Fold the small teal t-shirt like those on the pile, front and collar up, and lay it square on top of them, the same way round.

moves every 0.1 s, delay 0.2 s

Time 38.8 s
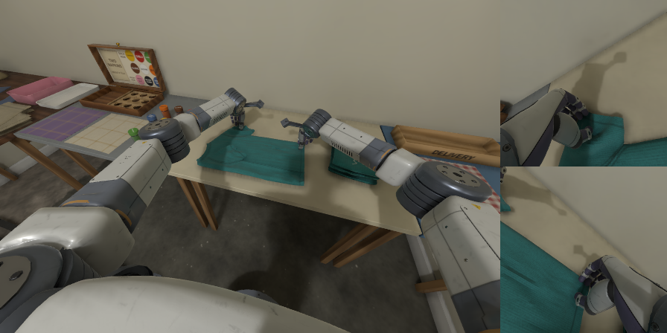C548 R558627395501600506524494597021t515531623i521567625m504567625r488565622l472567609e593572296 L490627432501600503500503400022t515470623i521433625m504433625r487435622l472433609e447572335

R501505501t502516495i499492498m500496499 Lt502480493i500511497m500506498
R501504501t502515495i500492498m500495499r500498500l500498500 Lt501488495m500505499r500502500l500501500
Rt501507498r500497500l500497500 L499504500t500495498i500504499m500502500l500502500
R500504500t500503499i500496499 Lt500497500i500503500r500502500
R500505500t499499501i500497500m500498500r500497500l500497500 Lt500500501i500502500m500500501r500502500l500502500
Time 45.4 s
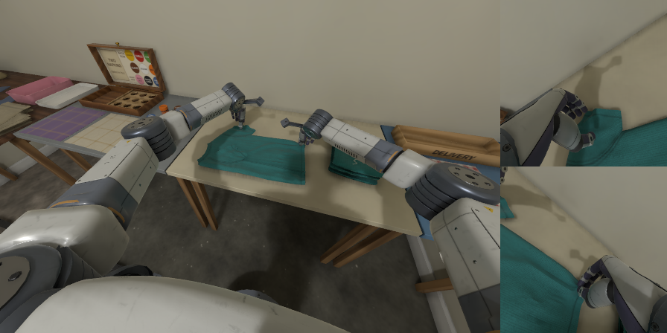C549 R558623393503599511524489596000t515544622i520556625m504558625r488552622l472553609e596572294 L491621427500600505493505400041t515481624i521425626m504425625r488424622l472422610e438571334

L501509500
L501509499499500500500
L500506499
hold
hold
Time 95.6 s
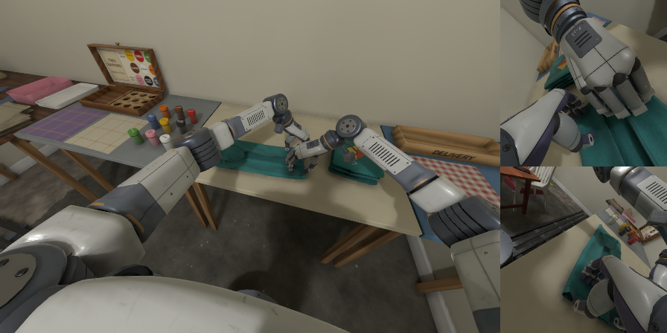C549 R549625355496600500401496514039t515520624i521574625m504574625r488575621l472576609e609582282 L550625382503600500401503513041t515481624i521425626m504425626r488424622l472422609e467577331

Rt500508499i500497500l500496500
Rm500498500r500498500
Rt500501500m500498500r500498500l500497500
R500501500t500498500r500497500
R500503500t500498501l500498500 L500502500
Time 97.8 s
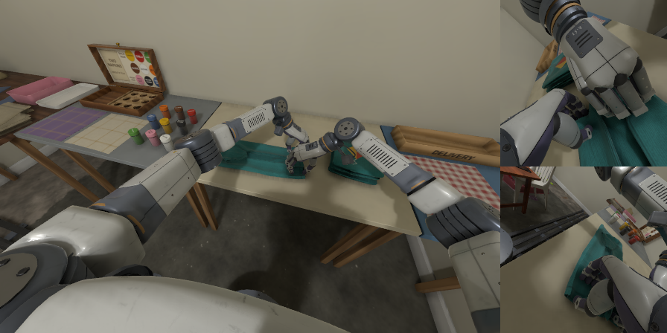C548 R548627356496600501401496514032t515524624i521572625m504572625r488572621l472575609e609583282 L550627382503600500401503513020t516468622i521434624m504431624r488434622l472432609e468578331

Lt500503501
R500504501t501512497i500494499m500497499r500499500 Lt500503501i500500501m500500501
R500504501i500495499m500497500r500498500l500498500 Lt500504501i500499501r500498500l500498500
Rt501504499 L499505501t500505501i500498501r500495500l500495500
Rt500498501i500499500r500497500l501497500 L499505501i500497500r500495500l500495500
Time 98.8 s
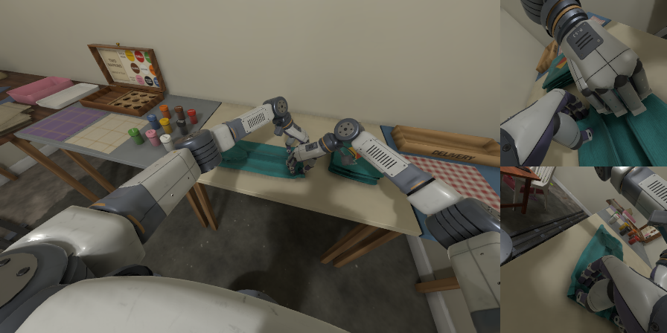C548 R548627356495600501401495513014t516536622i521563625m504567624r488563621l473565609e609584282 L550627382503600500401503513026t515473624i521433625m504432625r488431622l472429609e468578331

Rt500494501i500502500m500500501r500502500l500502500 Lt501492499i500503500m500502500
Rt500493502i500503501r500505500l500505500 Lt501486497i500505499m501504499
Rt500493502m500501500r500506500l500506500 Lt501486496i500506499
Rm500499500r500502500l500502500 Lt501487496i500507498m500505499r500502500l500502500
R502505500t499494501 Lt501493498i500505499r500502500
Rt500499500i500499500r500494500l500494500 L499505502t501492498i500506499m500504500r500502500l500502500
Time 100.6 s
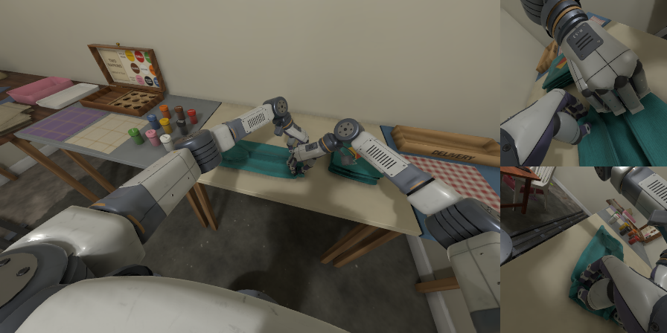C548 R548627356495600501401495513002t516543621i521559624m504561623r488558621l472560609e608584282 L550627382503600500401503513008t516462623i521439625m504439625r488443622l472441609e468578332

Rt501512496i500492498m500497500 Lt501488496i500507498m500504499
Rt502519491i500488496m500494499r500499500 Lt502481492i499511497m500506498
Rt503520490i499487495m500494498l500499500 Lt503478490i499513496m500507498
Rt503522488i499485494m501493497r500498500l500498500 Lt503476488i499515495m500507498r500501500l500501500
Lt503475487i500515494m500508497r500502500
Rt503523488i499484494 Li500516494l501502500
Lt503475487m501508497r500502500
Rm500493498r500499500 Lt503474487m501509497
Rl500499500 Li498517493l500501500
Lm500509496r500501500
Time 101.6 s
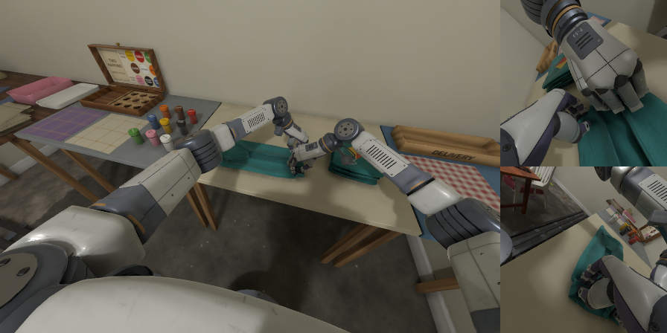C548 R548627356495600501401495513000t516544621i520559625m505559624r488556621l472558609e608584282 L550627382503600500401503513001t516458622i522441625m504442625r488446622l473444609e468578331

Rt503524488i500483494m500493497r500499500 Ll500501500
hold
hold
R502505501i500482493m501492497r500499500l500499500 Lm501509496
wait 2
R501503501t504525487m500492497 L499503501
R501501501 L499501501500501500500
R501498501499500498500 L499498501499501499500
R500495500499501497500r500499500 L499496501
R499492500500501497500 L499493501500500499500
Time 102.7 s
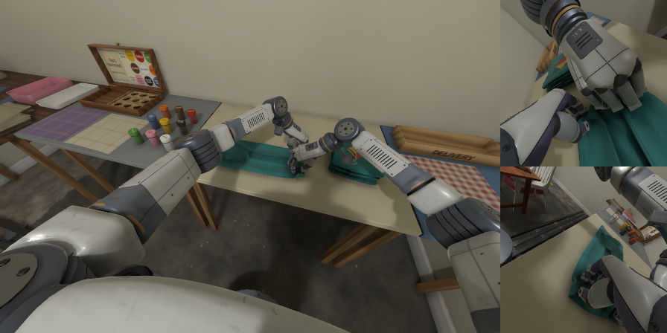C548 R548627356495600501401495513000t515544622i519559625m504558624r488554622l472556609e608584282 L550627382503600500401503514001t516458622i521441625m505442625r488447622l473445609e468578331

R498490500500501497500l500499500 L499491501500500498500
R498489500499500496500 L498490500500501498500
R497488500499500496500 L498490500499501498500t503474487
R497487501499501496500 L497489501499501498500
R497487500499501496500 L497489501500501498500
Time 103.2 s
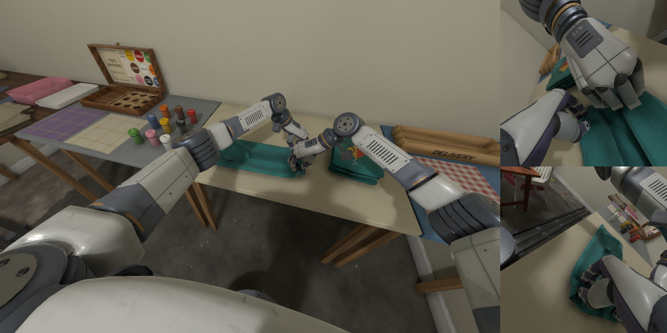C549 R548623355501600500401501514000t515544622i519559625m504558625r488553622l472555609e608581283 L549623382506600499401506515001t516458622i521441625m505442625r488447622l473445609e466577332

R495485500499501495500 L496488500500501497500
R493484501500501495500 L495487500499501496500
R491484501499501494500 L494487501499501495500
R490484501499501494500 L493487501499501495500
R489484502499502494500 L492487501499501495500m500510496
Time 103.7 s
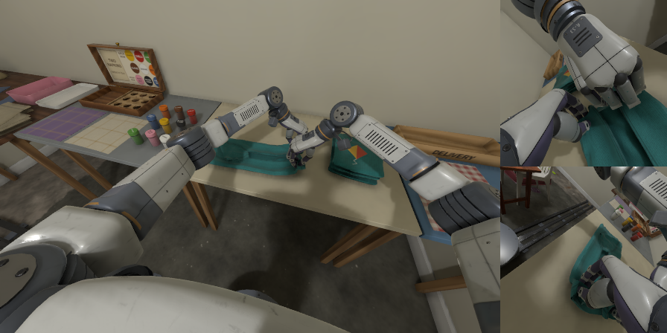C549 R546616356509600498402509516000t515544622i519559625m504557624r488553622l472555609e607575286 L548617382510599498402511516001t516457622i521440625m505442625r488447622l473445609e463576333

R487484501499502494500 L491487501499502495500
R487485501499501494500 L490488501499502496500i498518493r500501500
R487486501499501495500 L490488500499502496500t503474486l500501500
R488487502499501495500e489484509 L491489501499501495500i499519493
R488488502499501495500t504526487 L491490502499501495500
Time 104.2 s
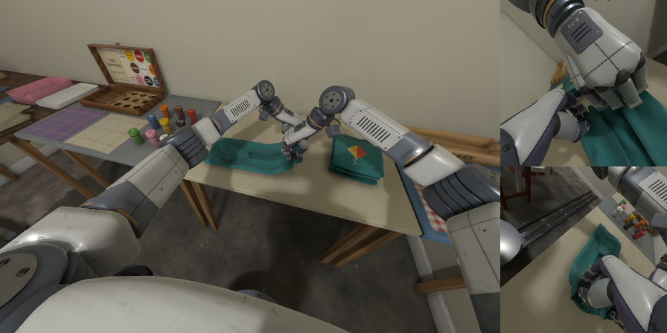C549 R541608356519598496404520518000t515544622i519559625m504557624r488553622l472555609e602569291 L544610382519598496404519519001t516457622i521440625m504442625r488447622l473445609e458577333

R488489502499501495500 L491491501499501495500
R488490502499501496500i501481493m500492497 L490491501499501496500t503473486
R488491502499501496500t504526486r500499500 L491493501499501496500
R489491502499501496500m501491496l500499500 L492493502499501496500
R489493501500501497500t503527486i498481492r500499500 L492494502499501497500i500520492m501510495r500501500
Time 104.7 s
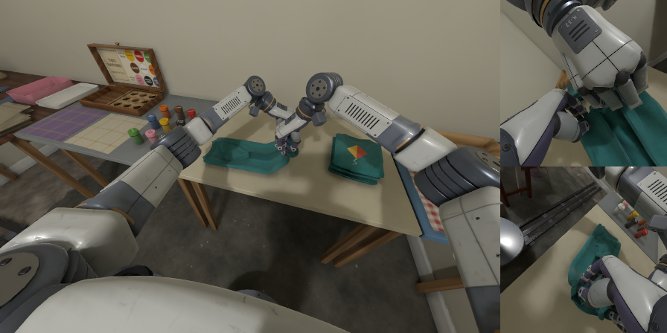C549 R535602357527596494406528519000t516544622i520559625m504558625r488553622l472555609e595562296 L539605383527596494406527520001t516457622i520440626m504443625r488447622l473446609e452577333

R491494501500501497500m501490496 L493495501499501498500
R492495501 L494496500499500498500l500501500
R493495502499500498500 L495497500499500498500t502473486
Ri498480492r500499500 L496498501
Rl500499500
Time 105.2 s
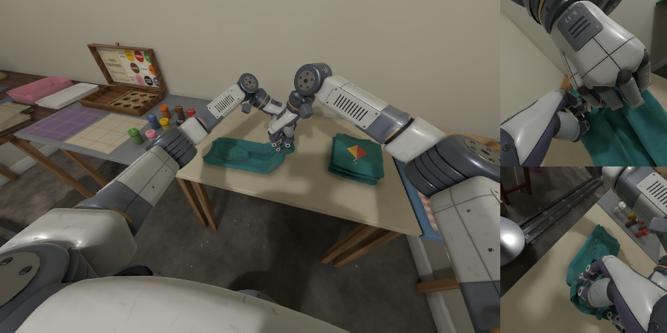C549 R530598358532594493408533521000t516544623i522558626m505558625r488552622l472554609e590559299 L536602383531595492408532521001t517457622i523441626m505442625r488448622l473446609e449578333

Lm500511495
Ri494484493
Rt504525486m500490495
hold
hold
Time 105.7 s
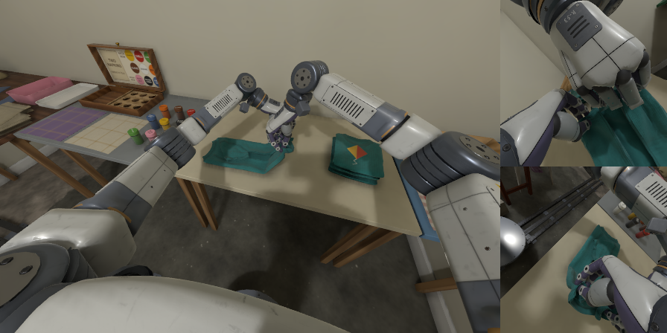C549 R529597358533594492408534520000t515547622i526554625m504557625r488551622l472553609e588558300 L535601384532594492408533521001t518457623i524441626m505442626r488448622l473447609e449578333

Rm501490496
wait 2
B500506500
B500518500
B500533500
L496500501500500499500 B501545500
B501555500
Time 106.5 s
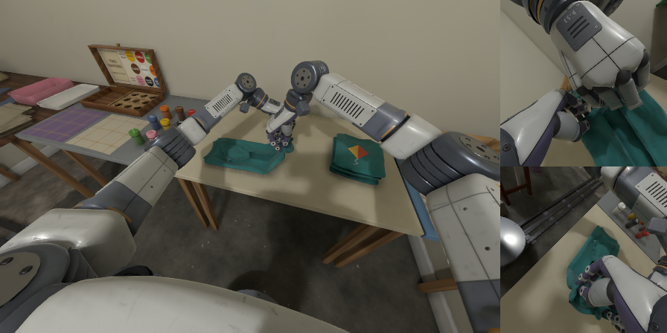C548 R529597358533594492408534520000t513547622i523555625m503557625r488551622l472553609e587558300 L534601384532594492408533521001t518457623i524441626m505442626r488448622l473447609e447578334

B500561500
B500561500
B501558500
B501551500
B500540500
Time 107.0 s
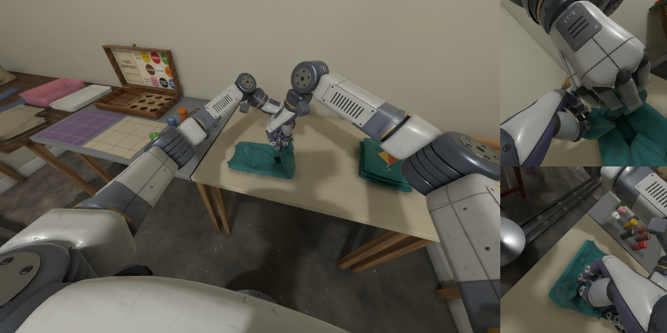C549 R529597358533594492408534520000t513547622i523555625m503557625r488551622l472553609e588558299 L535601383533594492408534521001t518457623i524441626m505442626r488448622l473447609e449578333

B500526500
B500511500
hold
hold
hold
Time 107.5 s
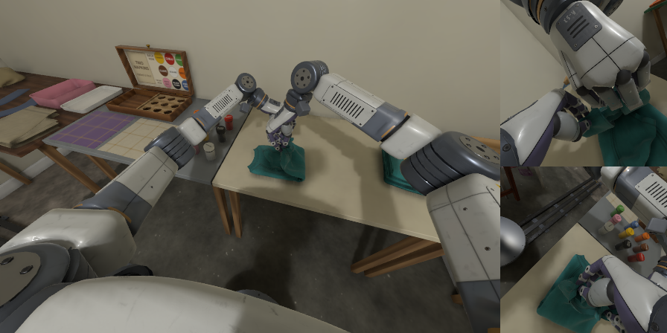C549 R529597358534594492408535520000t513547622i523555625m503557625r488551622l472553609e589558299 L535601383533594492408534521001t518457623i524441626m505442626r488448622l473447609e450578333

hold
R498500500
hold
hold
R499501500500500499500 L499501500
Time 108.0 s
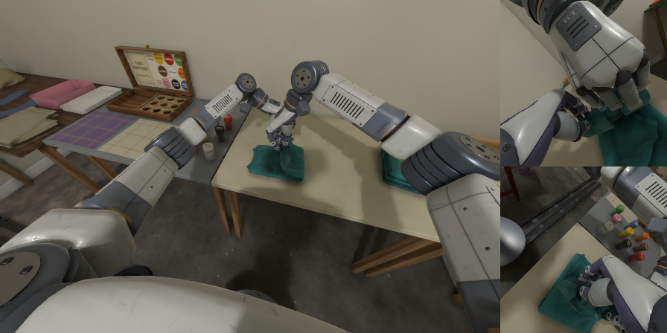C549 R529597358533594492408534520000t513547622i523555625m503557625r488551622l472553609e588558299 L535601383533594492408534521001t518457623i524441626m505442626r488448622l473447609e449578333

R496503501 L497502500500500499500
R494504501499500498500 L496503500500500498500
R494505501499501497500 L496504501499500497500
R494505500499501496500 L496505500499501497500
R493506500500501496500 L495506500499501497500
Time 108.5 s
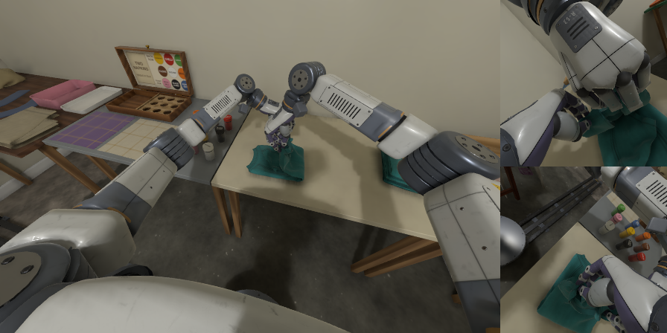C549 R528598358535593492409536520000t513547622i523555625m503557625r488551622l472553609e586558300 L534602383534594492409535521001t518457623i524441626m505442626r488448622l473447609e448579333

R492507501500500496500 L495506500500500497500
R492508501499500496500 L494506501499500496500
R492509501499500496500 L494507500499500496500
R491510501499501495500 L494508500499501496500
R492510501499501495500 L494508500499501496500
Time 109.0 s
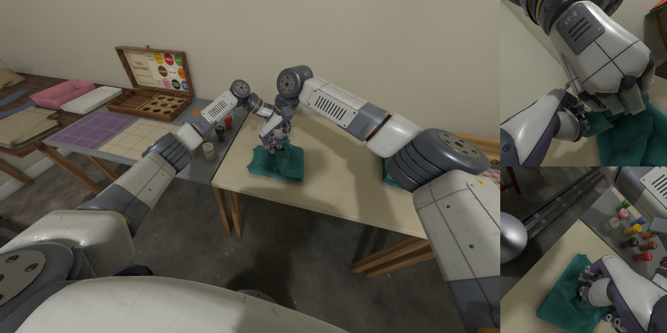C549 R525601358541591490412542521000t513547622i523555625m503557626r488551622l472553609e581558302 L532605384539592491411540521001t518457622i524441626m505442626r488448622l473447609e446583332

R492509501499501495500 L494508500499501496500
R492510500499500495500e488497502 L494508500499500496500
R492511500499500495500e486495503 L495508499500500496500
R493510500499500495500 L495509499499500496500
R494510501499500496500 L496507500499500496500
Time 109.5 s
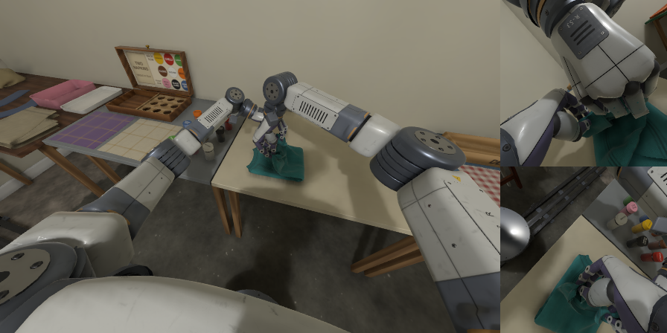C549 R521606359548587488416550521000t513547622i523555625m503557626r488551622l472553609e574558304 L529608384545588488414547521000t518457622i524440626m505442626r488448622l473447609e444586330

R494511500499500496500 L496509499499500497500
R495511500499500496500 L496508499499500497500
R495510499500500497500 L496507499499500497500
R496509500500500497500 L496506500499500497500
R496508500499500497500 L498506500500500497500
